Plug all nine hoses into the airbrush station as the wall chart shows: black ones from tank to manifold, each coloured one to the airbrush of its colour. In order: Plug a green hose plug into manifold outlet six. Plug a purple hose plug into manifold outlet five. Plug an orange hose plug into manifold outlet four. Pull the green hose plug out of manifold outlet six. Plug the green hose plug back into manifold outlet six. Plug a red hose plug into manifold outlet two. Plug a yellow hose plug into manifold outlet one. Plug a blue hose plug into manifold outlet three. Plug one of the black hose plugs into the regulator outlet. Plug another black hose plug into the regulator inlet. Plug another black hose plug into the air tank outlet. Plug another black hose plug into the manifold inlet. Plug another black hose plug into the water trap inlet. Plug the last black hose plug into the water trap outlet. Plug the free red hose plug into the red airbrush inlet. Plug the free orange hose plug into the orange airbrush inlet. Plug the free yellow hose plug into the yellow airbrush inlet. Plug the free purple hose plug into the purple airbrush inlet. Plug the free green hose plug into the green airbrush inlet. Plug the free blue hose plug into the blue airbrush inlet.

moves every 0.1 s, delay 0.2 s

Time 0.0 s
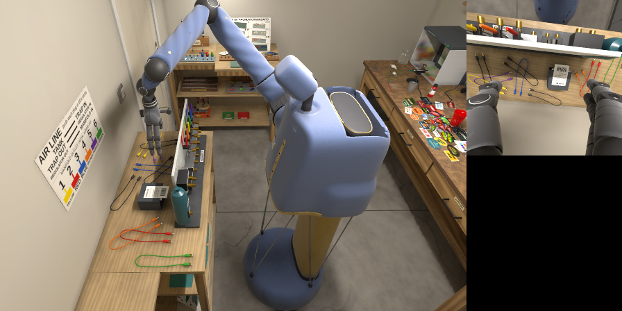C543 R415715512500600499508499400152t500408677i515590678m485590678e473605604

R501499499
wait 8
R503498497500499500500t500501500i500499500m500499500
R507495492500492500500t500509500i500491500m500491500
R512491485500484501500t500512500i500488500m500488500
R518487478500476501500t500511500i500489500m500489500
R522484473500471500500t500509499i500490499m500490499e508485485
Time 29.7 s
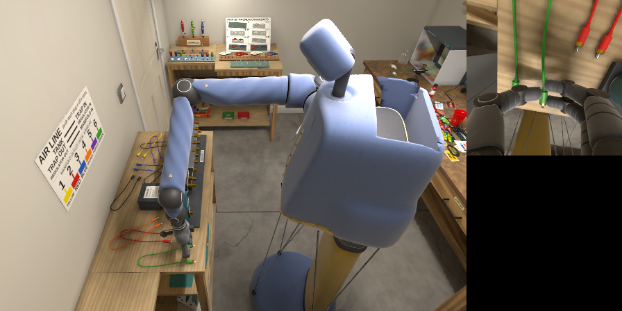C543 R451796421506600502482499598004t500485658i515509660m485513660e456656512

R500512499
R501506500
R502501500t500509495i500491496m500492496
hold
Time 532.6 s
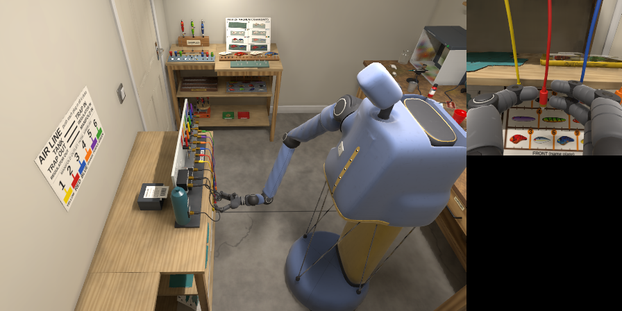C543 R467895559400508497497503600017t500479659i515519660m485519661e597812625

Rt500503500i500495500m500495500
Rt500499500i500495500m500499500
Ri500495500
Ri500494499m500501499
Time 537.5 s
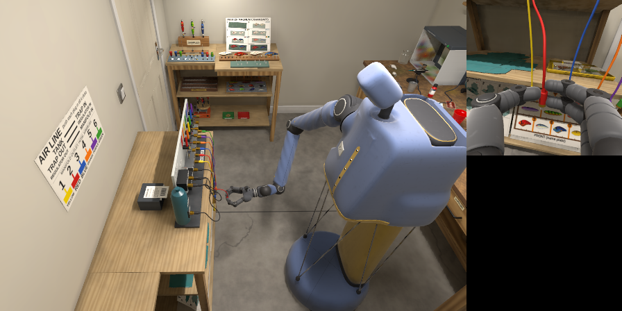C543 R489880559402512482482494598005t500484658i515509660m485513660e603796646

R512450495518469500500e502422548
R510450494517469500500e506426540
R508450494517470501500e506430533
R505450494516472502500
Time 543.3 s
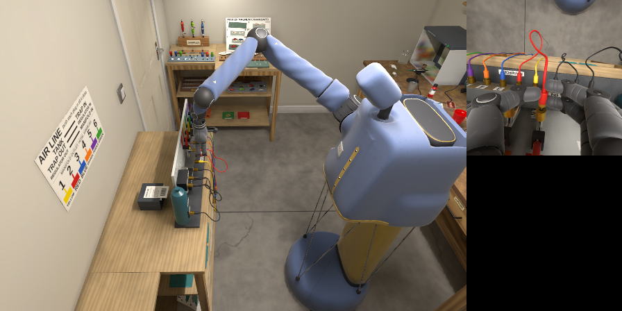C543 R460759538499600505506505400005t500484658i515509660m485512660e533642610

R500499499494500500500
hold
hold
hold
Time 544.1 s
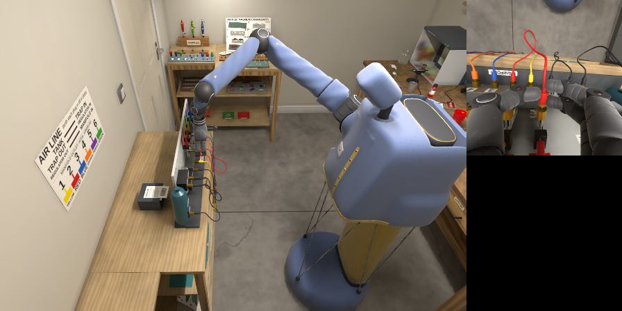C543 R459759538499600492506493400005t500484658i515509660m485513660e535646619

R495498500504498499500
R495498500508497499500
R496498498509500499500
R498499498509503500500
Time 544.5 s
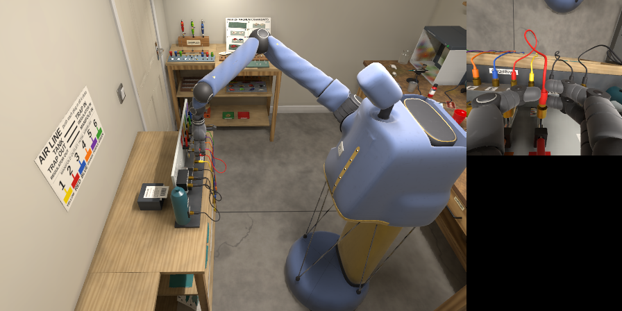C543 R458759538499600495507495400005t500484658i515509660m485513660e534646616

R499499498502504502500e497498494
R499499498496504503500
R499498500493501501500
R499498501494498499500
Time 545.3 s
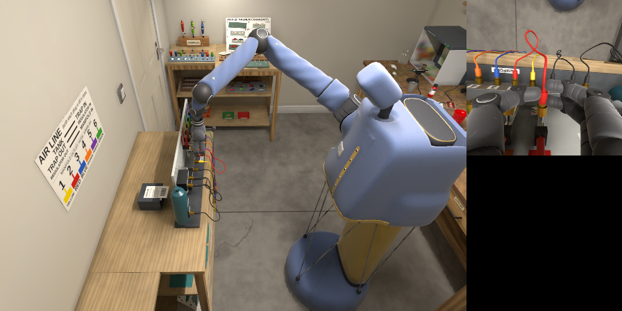C543 R458759538498600496506496400005t500484658i515509660m485513660e534645615

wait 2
Ri500484491m500484491
R501499499t500515490i500487492m500487492
Rt500507495i500497496m500496496
Rt500497499i500508499m500505499
Rt500494501i500511500m500507500
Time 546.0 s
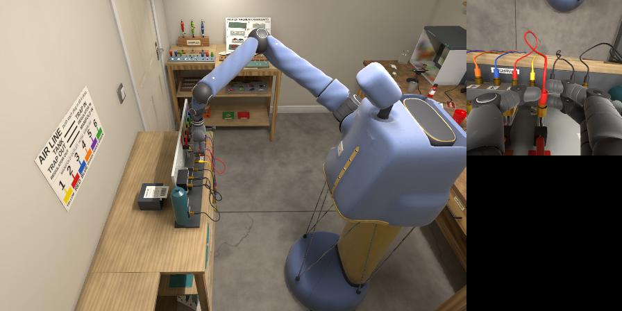C543 R458759538498600496505496400005t500484658i515509660m485513660e534645615

R501498499t500494501i500511500m500508500
Ri500507501m500505501
Rt500499500i500502500m500502500
R502497499
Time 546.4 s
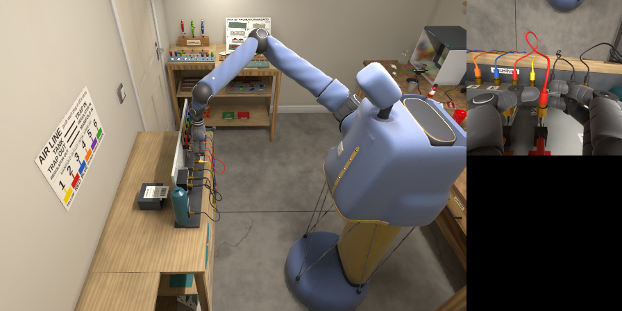C543 R458759538499600496505496400018t500479658i515519660m485519660e534645615

R508490499
R518482499
R535480499
R550484499e522492523
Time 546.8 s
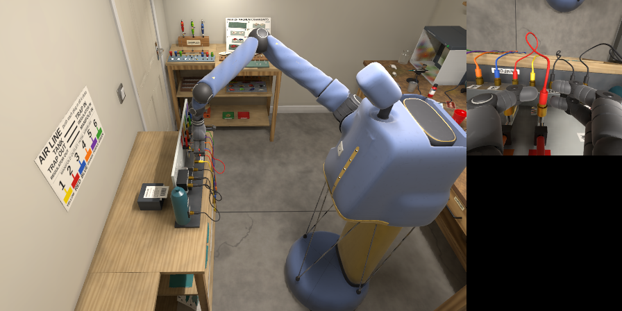C543 R459758538499600496505496400021t500478658i515521660m485521660e535644616

R560495500497501499500e527501534
R561506502492503498500e531514545
R550520507487507497500e534527554
R538528510483511496500e535540557
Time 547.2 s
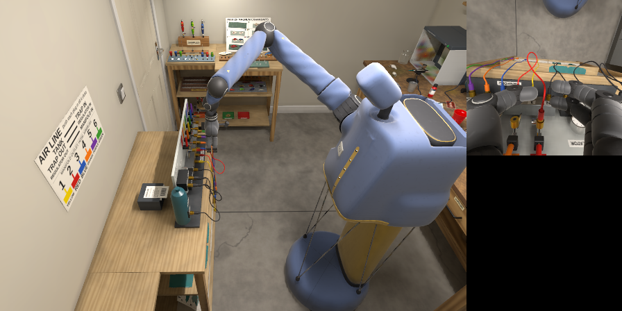C543 R477752538498600495505495400021t500478658i515521660m485521660e544641627

R530536513481514494500e537554560
R523543515479518493500e540562557
R518548518478521491500
R513551519478523490500
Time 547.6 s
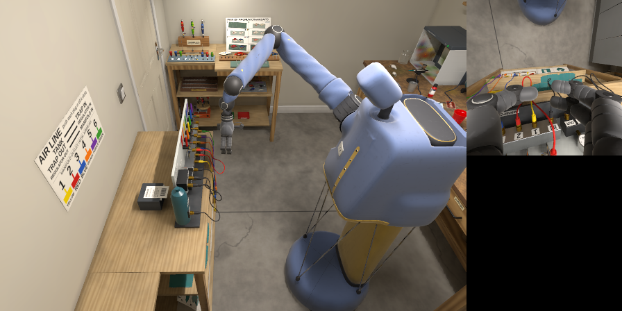C543 R494763542501597474490474404021t500478658i515521660m485521660e558656650

R510553520478524489500
R508554520478525488500e547557534
R508554521479525488500e546550528
R507555521480525488500e542547523
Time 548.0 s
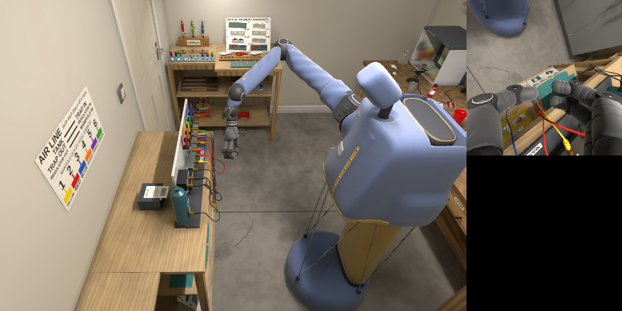C543 R500784549502584446456452424021t500478658i515521660m485521660e574682670

R506555523481524489500e537541517
R504554524483523491500
R503553524484523493500
R502550524485522494500
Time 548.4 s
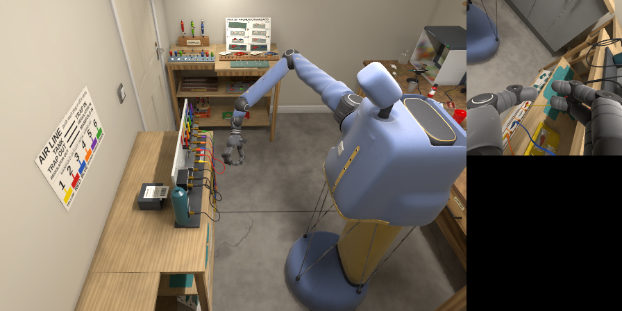C543 R501806558494567426426447459021t500478658i515521660m485521660e590700679

R501550525486522494500
R499548525488521496500e508523501
R498546525489520497500
R497545526490520498500
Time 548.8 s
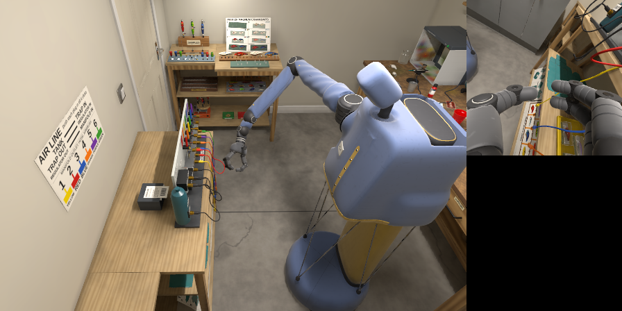C543 R501827568477552418412452495021t500478658i515521660m485521660e599712682

R496544526490520499500
R495542525490520500500
R495540524491519501500e492536491
R495539523491519501500e488538488
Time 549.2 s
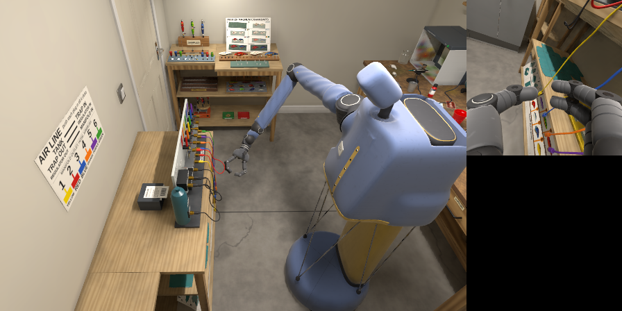C543 R498845578457541420413458525021t500478658i515521660m485521660e599723681

R495538523491519502500
R495539522491519502500
R494538521491520503500
R494537520491520503500
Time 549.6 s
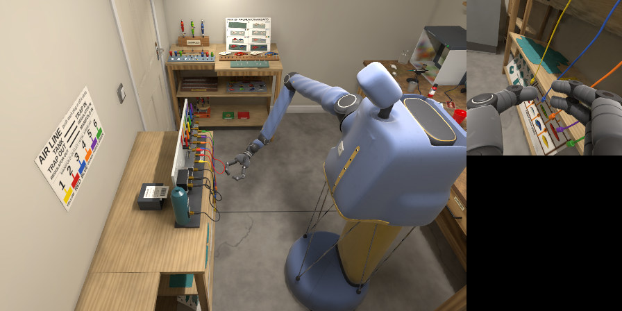C543 R494861588438531428423463552021t500478658i515521660m485521660e596737677

R494538519490521503500e498559474
R493539518489523504500e499564469
R491539516488525504500e502569463
R490541514486527505500e506574456
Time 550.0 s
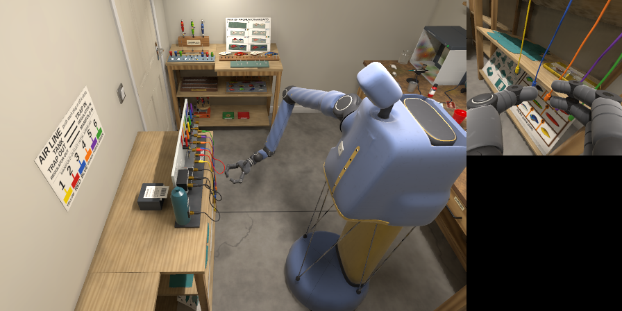C543 R490877597420520444440471575021t500478658i515521660m485521660e595758669

R488539510485528505500e510575450
R489536505486526504500e518571450
R490528503488523503500e523560455
R494521501491518502500e522546463
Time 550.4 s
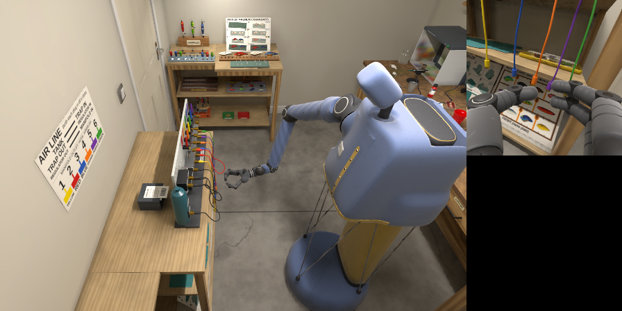C543 R484893604405507471470486594021t500478658i515521660m485521660e597785653

R496514499494513501500e516533473
R499507499497507501500
hold
hold
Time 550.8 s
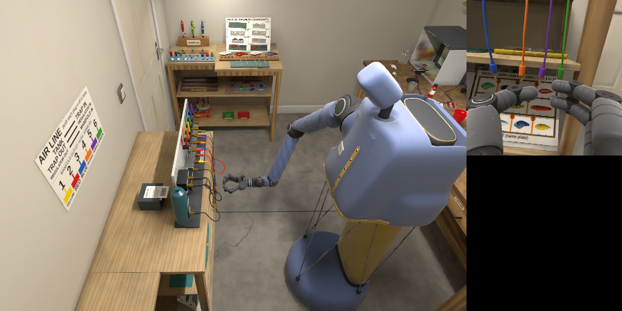C543 R480902605400502494494500600021t500478658i515521660m485521660e605804639

hold
hold
hold
R499498500
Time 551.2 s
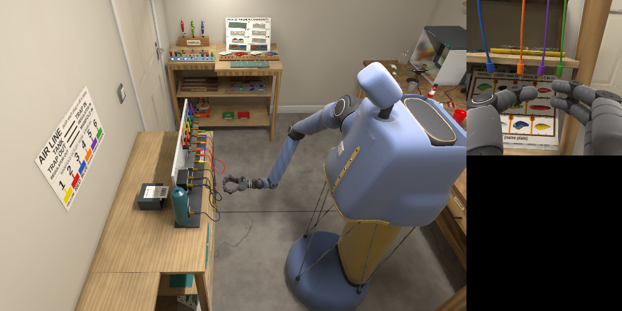C543 R480903605400501497497500600021t500478658i515521660m485521660e606805637

hold
hold
hold
R499493492499500500500t500497500i500503500m500503500e505502500
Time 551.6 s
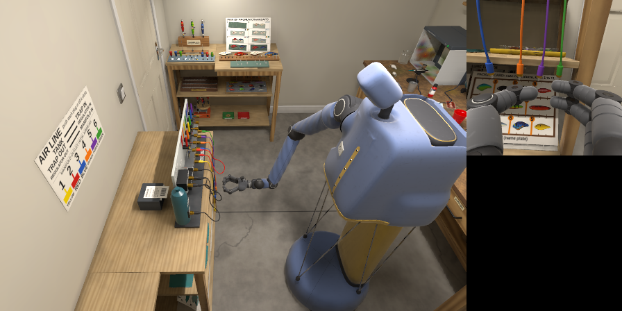C543 R480903605400501497497500600021t500478658i515521660m485521660e606805637

R497488484497500500500e509502501
R495484478496500501500i500502500m500502500
R493482476496500501500
R487483477496500501500
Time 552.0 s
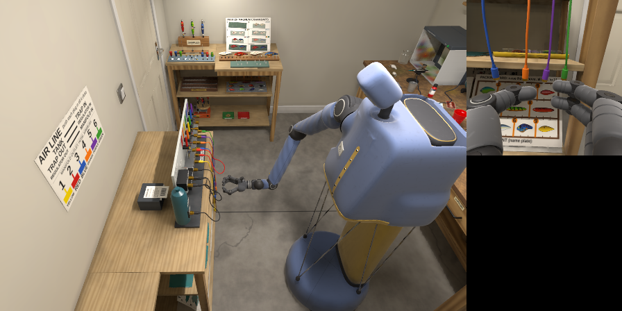C543 R479900601400501497497503600025t500476658i515523660m485523660e608806638

R483487483496500501500
R481492490
R482495495
R485497498e489501495
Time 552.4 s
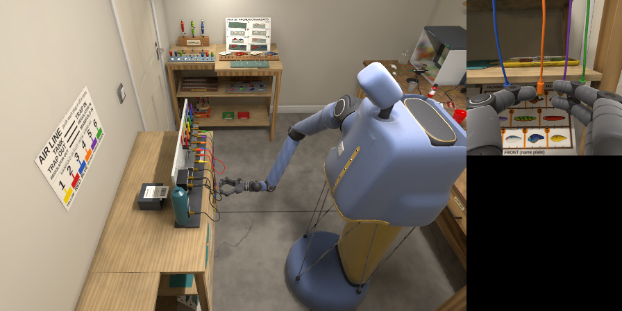C543 R474895593400500497497509600026t500475658i515523660m485523660e606806637

R490498499
R495498499
R499498500
R500498500
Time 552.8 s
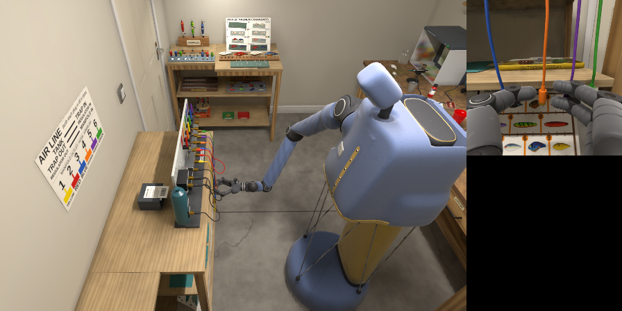C543 R468894592400500497497509600026t500475658i515523660m485523660e603806635

hold
hold
hold
hold
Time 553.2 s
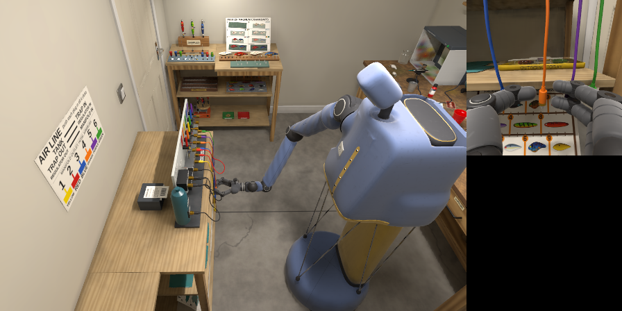C543 R467894592400500497497509600026t500475658i515523660m485523660e602806635

hold
hold
hold
hold
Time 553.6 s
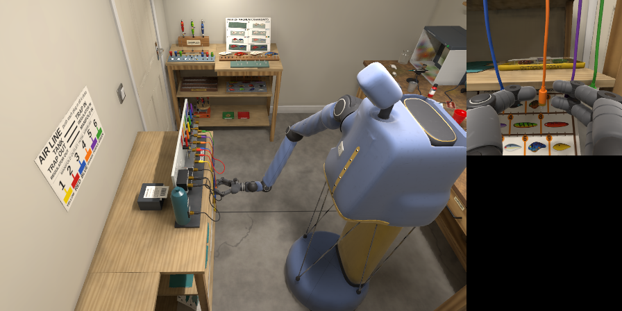C543 R467894592400500497497509600026t500475658i515523660m485523660e602806635

hold
hold
hold
R499498499500500499500
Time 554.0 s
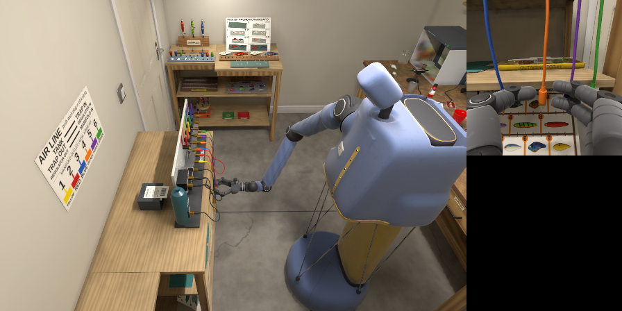C543 R467894592400500497497509600026t500475658i515523660m485523660e602806635

R498499498500500497500
hold
hold
hold
R500498500
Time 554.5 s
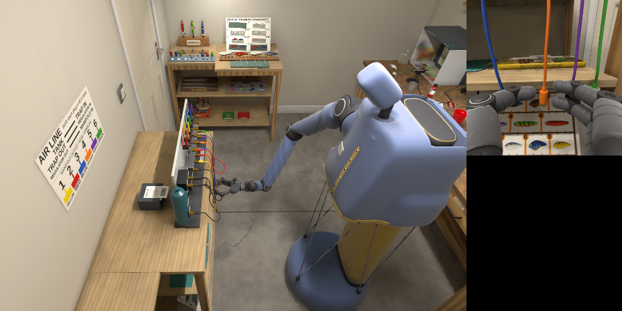C543 R467894591400503497497509600026t500475658i515523660m485523660e602805636

Rt500505500i500496500m500496500
Rt500506500i500495500m500495500
hold
Rt500503500i500495500m500495500
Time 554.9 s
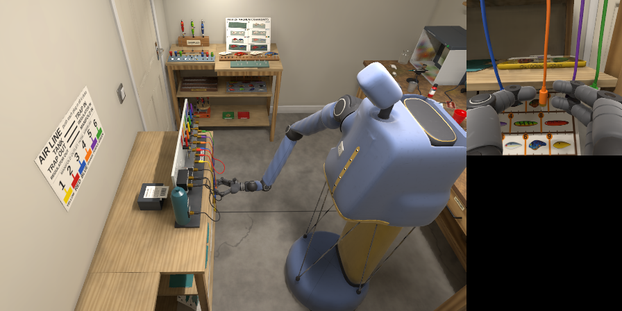C543 R467894592400503497497509600026t500475658i515523660m485523660e602805636

Rt500502500i500495500m500495500
Rt500502500i500495500m500495500
Rt500503500i500495500m500495500
Rt500504500i500495500m500495500
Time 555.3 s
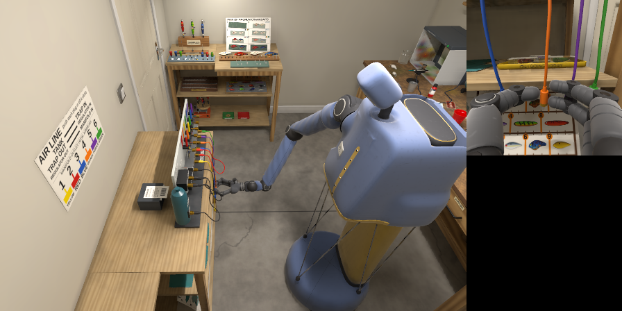C543 R467894592400503497497509600013t500481658i515517660m485517660e602805636

Rt500499500i500495500m500501500
Rt500501499i500499499m500499499
Rt500504498i500497498m500497498
Rt500505498m500495498
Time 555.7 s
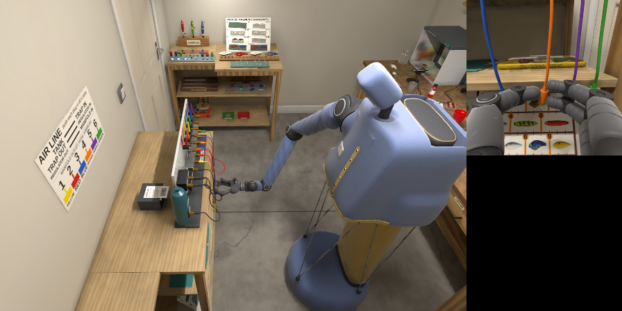C543 R467894592400503497497509600008t500482659i515513661m485514661e602805636

hold
hold
hold
hold
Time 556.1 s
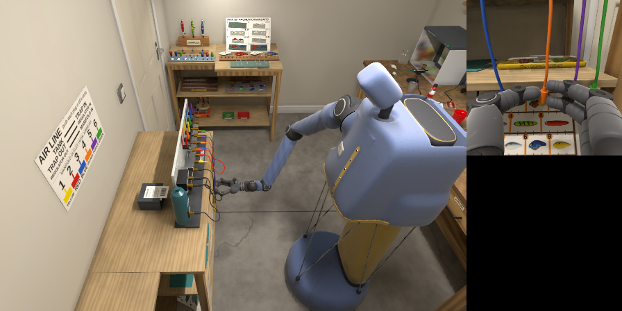C543 R467894592400503497497509600007t500483659i515512660m485513660e602805636

hold
hold
hold
hold
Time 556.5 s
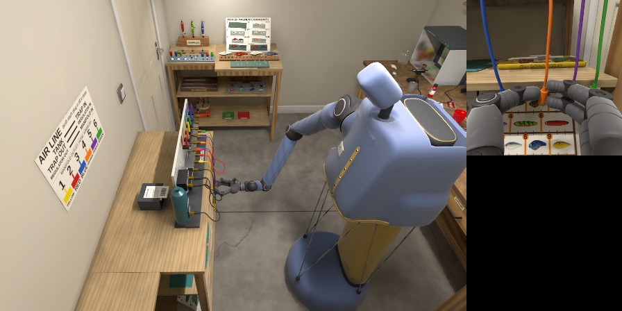C543 R467894592400503497497509600007t500483659i515512660m485513660e602805636

hold
hold
hold
hold
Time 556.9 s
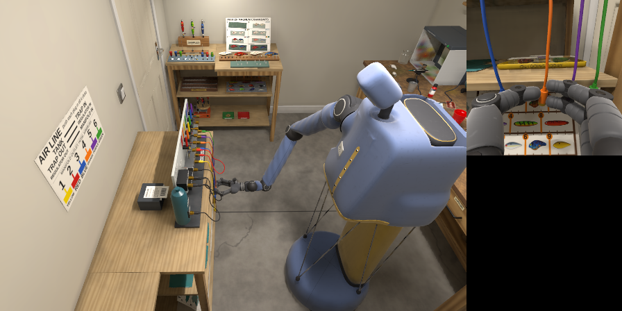C543 R467894592400503497497509600007t500483659i515512660m485513660e602805636

hold
hold
hold
hold
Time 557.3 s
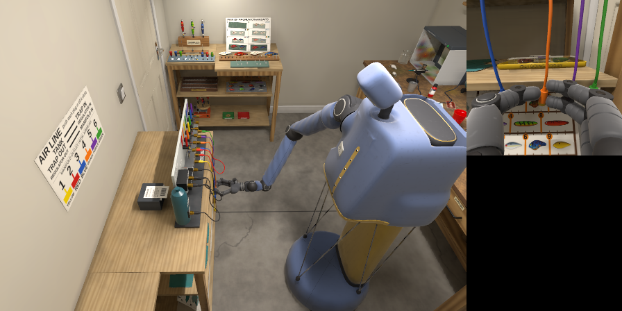C543 R467894592400503497497509600007t500483659i515512660m485513660e602805636

hold
R510493499t500505497i500496498m500495498
R521486499t500511494i500492496m500491496
R533477498504496499500t500516490i500487493m500486493e514478528
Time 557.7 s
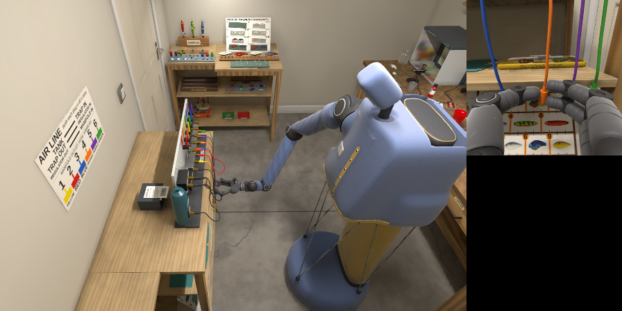C543 R467894592400503497497509600007t500483659i515512660m485513660e602805636

R537468497508490498500t500518489i500486492m500485492
R533463497514484497500i500486492m500485492
R527462494518478497500i500486492
R522458493519474497500m500485492
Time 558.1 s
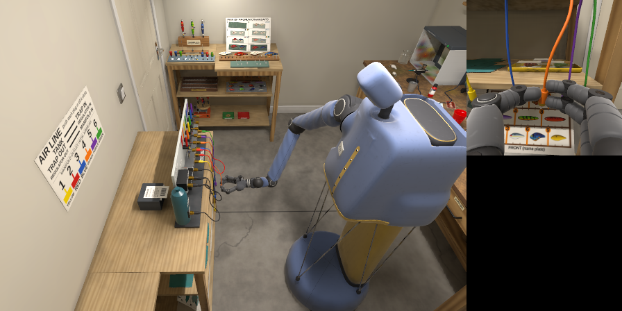C543 R479886591401505491492504600005t500484658i515511660m485512660e607796648

R519455491519472497500t500518489
R517450490520471497500
R514448488520470498500
R512446487519470499500
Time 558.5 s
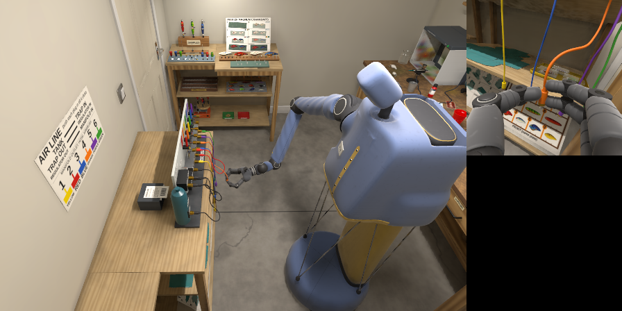C543 R488870588408515463460479589005t500484658i515511660m485512660e609769668

R511446486517470500500
R509445486517471500500
R507444485517471501500
R505442485517471503500
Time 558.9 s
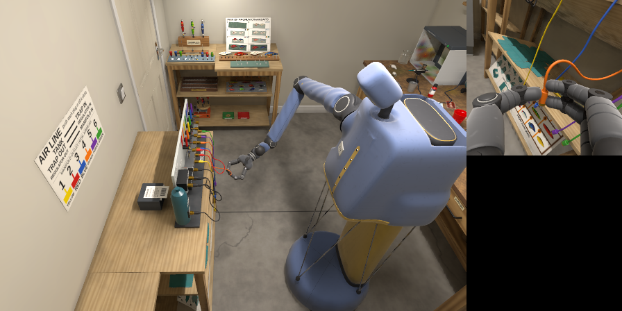C543 R495849582428530437431458559005t500485658i515511660m485512660e613740681

R504441484516471504500
R502440484516471505500
R500441483517472505500e486481500
R497441484518472506500e479484498
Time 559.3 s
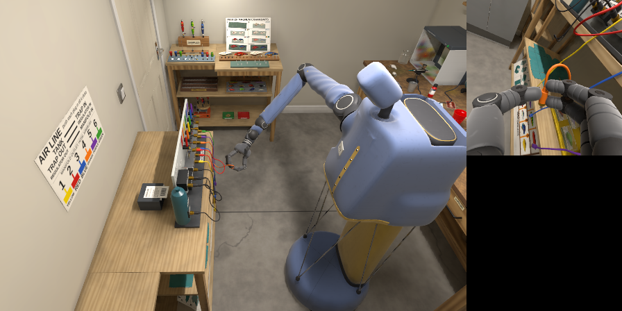C543 R498829576451542424419446522005t500485658i515511660m485512660e616722685

R496438482519470508500e468487495
R494435482521469509500e460487492
R493442482521472508500e451487489
R493448483521474507500e445486485
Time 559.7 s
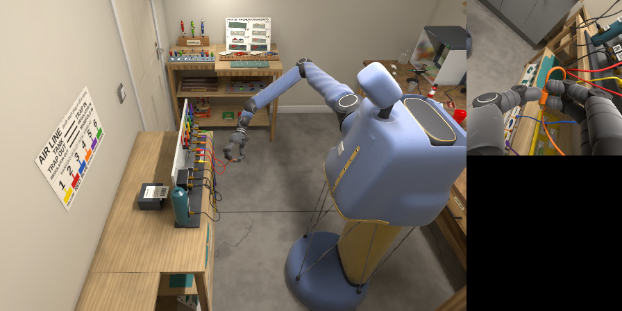C543 R499804569478559422427437473005t500485658i515511660m485512660e610715685

R493445484523472508500
R491443483524472509500
R490449482524473508500
R489453484523476507500
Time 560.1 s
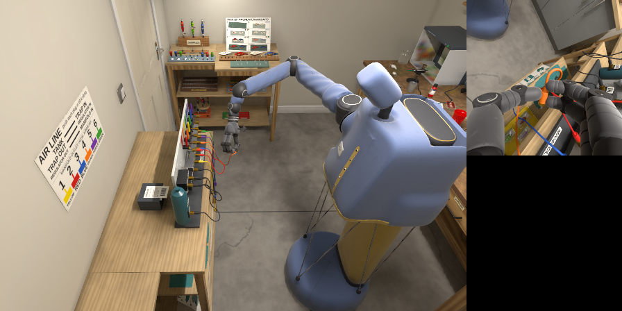C543 R497782563495578437454442433005t500485658i515511660m485512660e591709679

R489466488518483505500
R491477491514488503500e462477477
R492482493512490502500e469470478
R492482492511491502500e475460479
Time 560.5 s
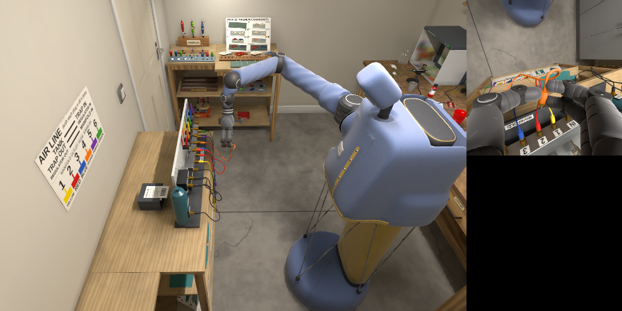C543 R493765557501592462485462409005t500485658i515511660m485512660e567698667

R490482492511492503500e478454477
R484486493513491503500e475449471
R476492495516491502500e468448461
R471497495517492501500e465449453
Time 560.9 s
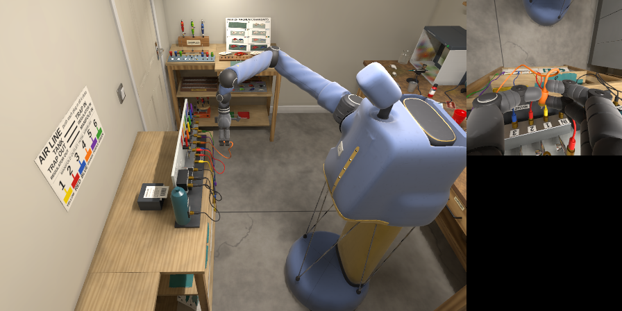C543 R489759555501597476499476403005t500485658i515511660m485512660e556683657

R467499496513494501500e472454456
R464501498508497501500e480462463
R469501500e487472472
R477500500e493479481
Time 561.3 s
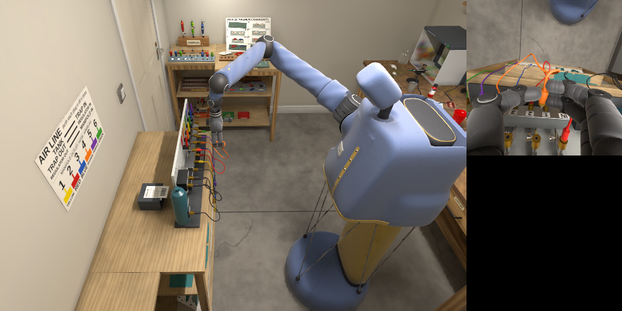C543 R477758553501600496511496401005t500485658i515511660m485512660e544661639

R488498500e498488491
R496498499e500497498
hold
R501499498500500501500
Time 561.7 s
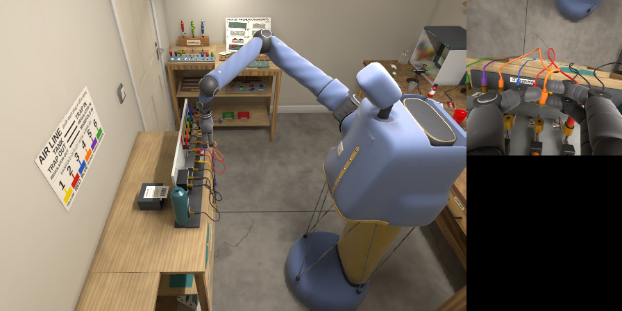C543 R467758553501600499512499401005t500485658i515511660m485512660e541651630

hold
R501498499
R496498499499499502500e501496499
R490499499499499503500e502489496
